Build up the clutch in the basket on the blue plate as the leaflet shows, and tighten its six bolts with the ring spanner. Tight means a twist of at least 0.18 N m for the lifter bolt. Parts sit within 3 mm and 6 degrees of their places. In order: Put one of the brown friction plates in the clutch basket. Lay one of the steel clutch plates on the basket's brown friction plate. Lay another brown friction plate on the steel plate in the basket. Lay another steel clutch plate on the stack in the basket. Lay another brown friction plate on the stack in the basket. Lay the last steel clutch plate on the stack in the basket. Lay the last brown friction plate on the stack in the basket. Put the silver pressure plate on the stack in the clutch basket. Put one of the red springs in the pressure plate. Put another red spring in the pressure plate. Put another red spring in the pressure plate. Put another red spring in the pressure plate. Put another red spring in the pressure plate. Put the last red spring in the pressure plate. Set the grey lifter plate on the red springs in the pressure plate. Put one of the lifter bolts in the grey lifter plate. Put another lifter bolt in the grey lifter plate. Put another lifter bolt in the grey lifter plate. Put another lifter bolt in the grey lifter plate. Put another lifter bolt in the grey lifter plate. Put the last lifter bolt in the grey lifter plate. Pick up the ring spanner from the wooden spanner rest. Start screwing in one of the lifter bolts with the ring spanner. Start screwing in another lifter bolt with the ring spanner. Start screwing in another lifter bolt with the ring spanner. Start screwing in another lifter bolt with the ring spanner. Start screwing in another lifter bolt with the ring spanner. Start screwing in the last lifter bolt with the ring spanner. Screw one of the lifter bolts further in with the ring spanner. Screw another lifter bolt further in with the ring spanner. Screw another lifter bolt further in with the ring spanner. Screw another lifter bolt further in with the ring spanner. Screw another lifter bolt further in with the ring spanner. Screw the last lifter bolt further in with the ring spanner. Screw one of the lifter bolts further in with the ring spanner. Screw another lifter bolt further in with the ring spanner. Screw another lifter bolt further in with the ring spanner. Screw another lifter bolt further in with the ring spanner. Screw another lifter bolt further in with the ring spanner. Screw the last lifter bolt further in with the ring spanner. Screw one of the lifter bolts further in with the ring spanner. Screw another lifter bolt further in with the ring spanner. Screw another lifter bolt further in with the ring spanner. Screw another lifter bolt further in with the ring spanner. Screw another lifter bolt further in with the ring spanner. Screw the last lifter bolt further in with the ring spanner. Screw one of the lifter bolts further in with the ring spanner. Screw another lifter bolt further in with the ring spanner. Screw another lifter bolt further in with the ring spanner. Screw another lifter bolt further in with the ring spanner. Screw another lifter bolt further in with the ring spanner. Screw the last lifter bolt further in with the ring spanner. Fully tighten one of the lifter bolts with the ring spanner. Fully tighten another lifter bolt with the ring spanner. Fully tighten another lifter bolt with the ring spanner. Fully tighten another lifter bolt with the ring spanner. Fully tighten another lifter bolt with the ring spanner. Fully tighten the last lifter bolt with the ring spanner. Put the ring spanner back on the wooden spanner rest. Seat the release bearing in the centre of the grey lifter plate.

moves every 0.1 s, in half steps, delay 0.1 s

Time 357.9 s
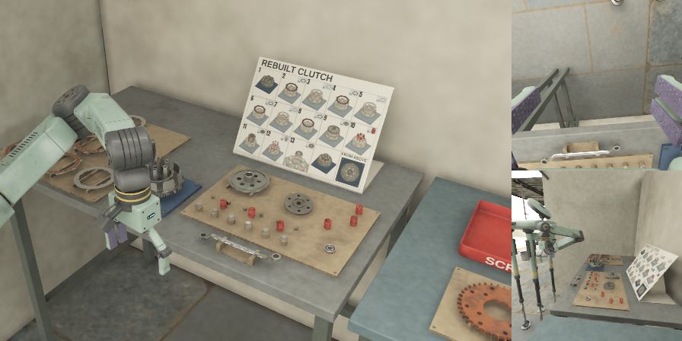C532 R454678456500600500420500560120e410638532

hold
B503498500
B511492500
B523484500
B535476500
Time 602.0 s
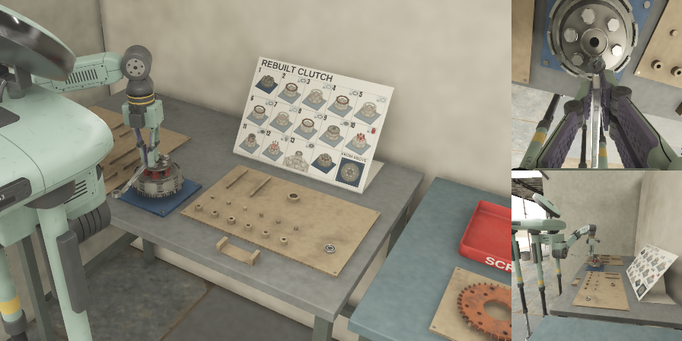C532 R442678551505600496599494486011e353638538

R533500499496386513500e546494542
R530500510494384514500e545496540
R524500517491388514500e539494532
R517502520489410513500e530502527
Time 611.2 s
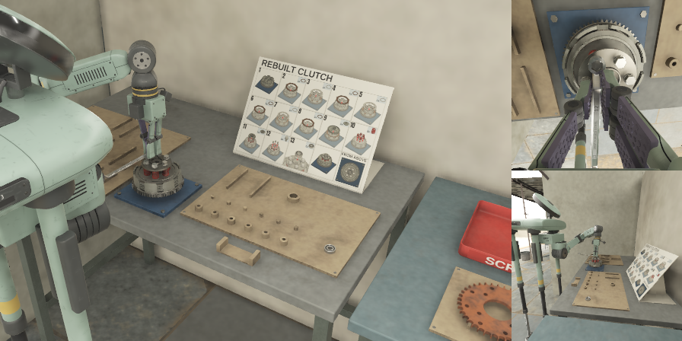C532 R440680565501600490577493437010e357648547

R495500525502618499500e514478502
R499500528502622499500e516474501
R506500529502622499500e516472501
R511500526502622499500e519490511
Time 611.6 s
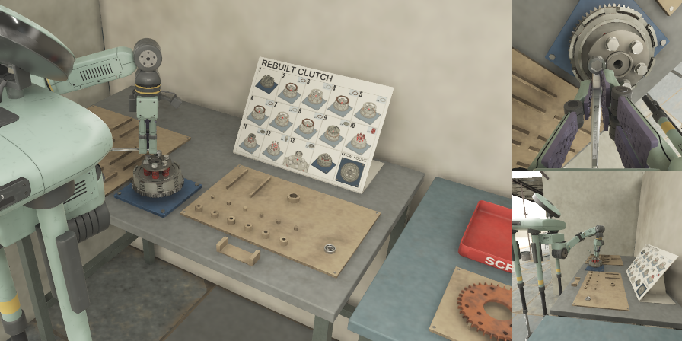C532 R438680570493600493503493400010e359644547

R518500522501624497500e519492511
R523500518501624497500e516502514
R525500514499624498500e514498511
R529500508499624498500e512500510
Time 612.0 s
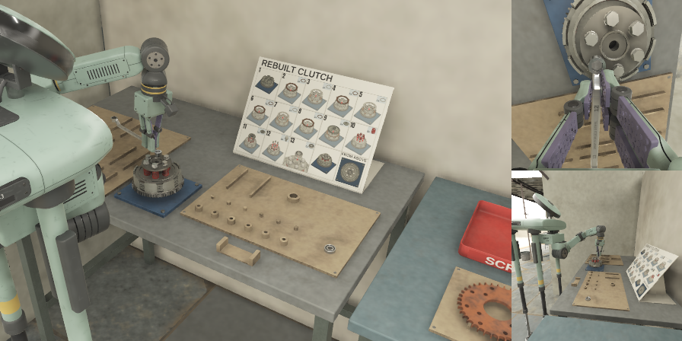C532 R441680574490599501426493433010e362642549

R530500501499624498500e509504509
R529500494499622498500e504508507
R529500490497626499500e502514508
R526500485497626499500e498506501
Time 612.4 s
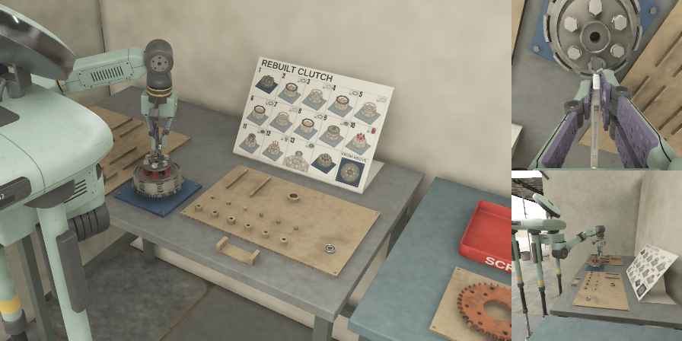C532 R446680575494599509401493515010e364642551

R520500483497608499500e496510502
R513498486497584499500e499518507
R509494491497550499500
R504486495497518499500
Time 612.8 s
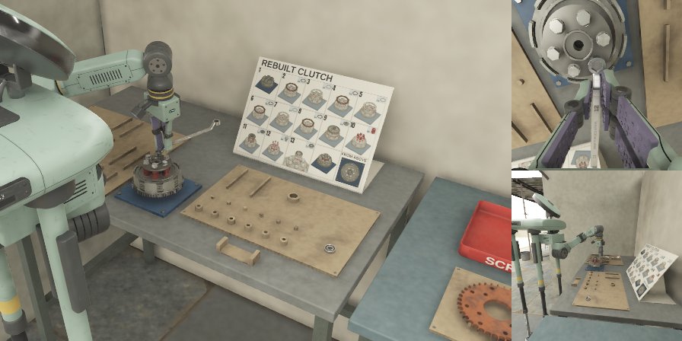C532 R449680573500599510434493575010e364645552

R498484501497484499500
R493490504498458501500
R485496506500428500500
R477498503502402499500
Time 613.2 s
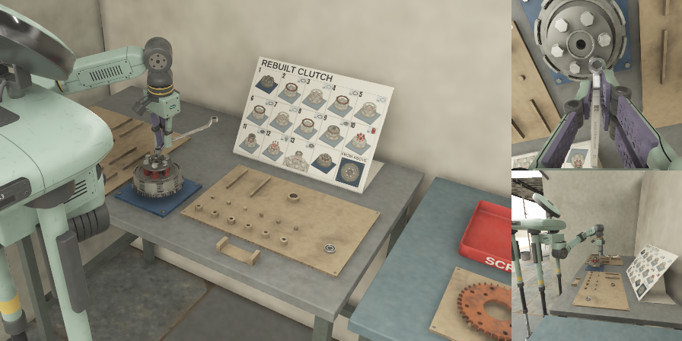C532 R448678574498600509418493558010e364642550

R470498499502384499500e491466473
R469500496500380500500e492486484
R470500490499380498500e490498489
R470500486500378500500e485500488
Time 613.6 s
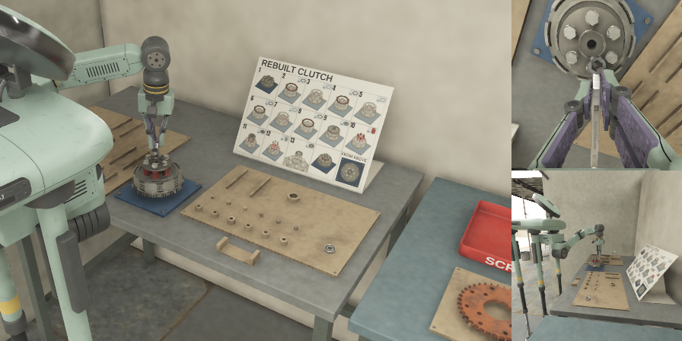C532 R443678573493600505401493488010e362637546

R471498479500380500500e485502488
R474500475500380500500e482506487
R479500473500382500500e481506485
R484500468500382500500e481500481
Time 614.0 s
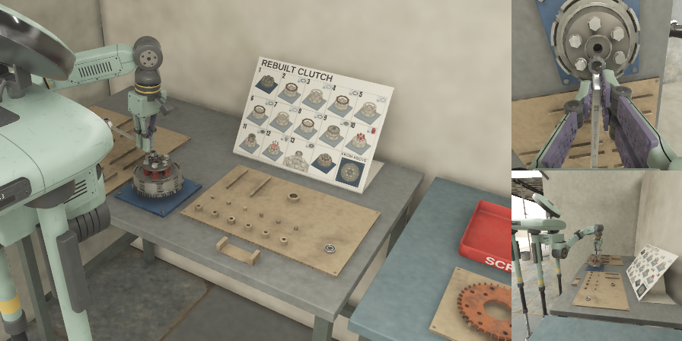C532 R437678569492600498445494417010e359638544

R487498466500380500500e480500479
R493498465500378500500e480502479
R499500467498378501500e480500479
R504500469498384501500e482502482
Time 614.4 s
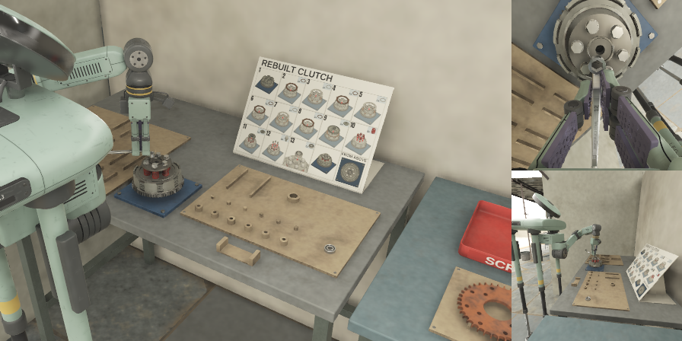C532 R435678562496600493527494404010e354638539

R508500471500384500500e486502485
R511500474500386500500e488502486
R513498477498384501500e491498487
R515498481498384501500e493500490
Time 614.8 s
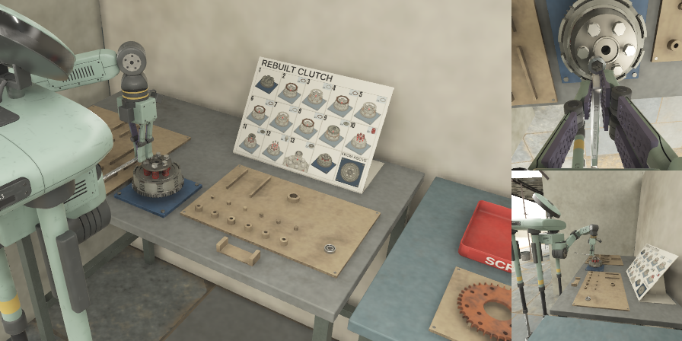C532 R437678555504600492593493464010e350638535

R519498488498386501500e502498499
R521500493496386506500e517496516
R525500501495384512500e530496532
R523500510491384514500e535504543
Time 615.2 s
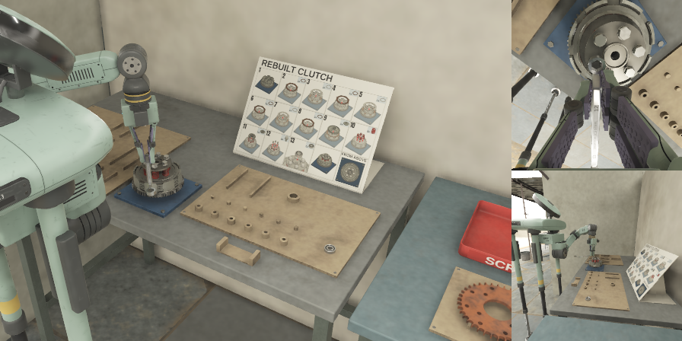C532 R441678554506600495594496534010e351638535

R521500519489386513500e535508543
R515502521486406512500e528500528
R509504518487436509500e519488511
R505506509493466504500e507490501
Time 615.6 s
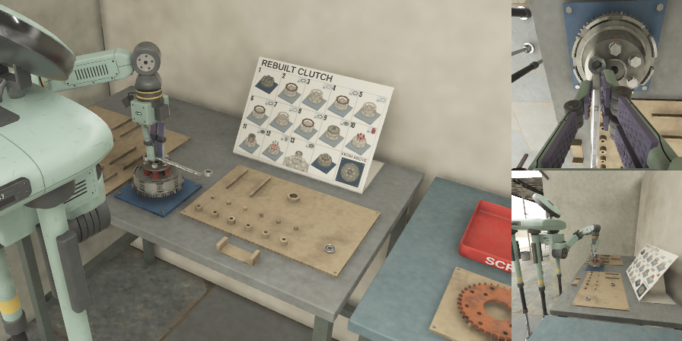C532 R445679557501599489547509588010e357638543

R500504500e498498496
R496504493502498499500e493502495
R495502491507500496500e485504488
R495502491521500489500e468510474
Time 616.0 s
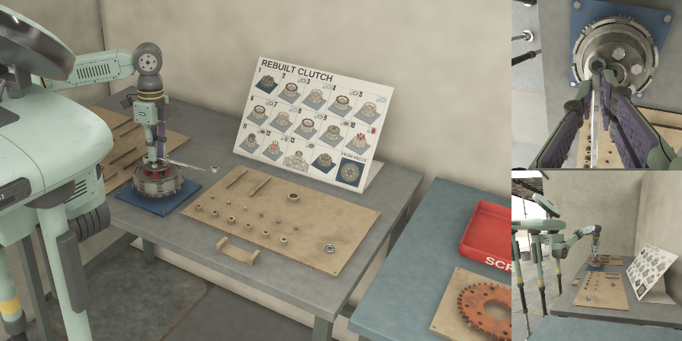C532 R444679557501599489539510592010e358637542

R497502490528500485500
R499500494520500490500
hold
hold
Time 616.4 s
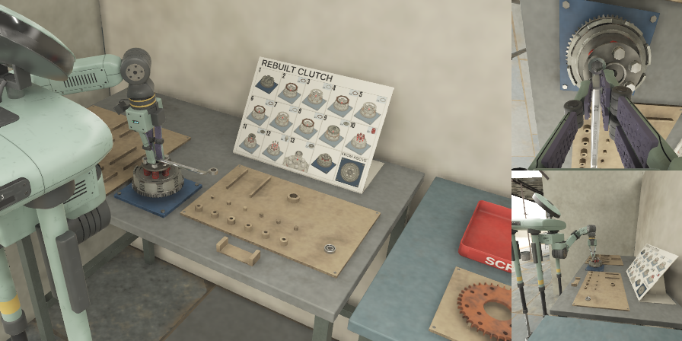C532 R444680556508600505539493592010e352638537

R495500496499524498500
R488502490500552496500
R483502489498586496500
R478502489498608501500e497562529
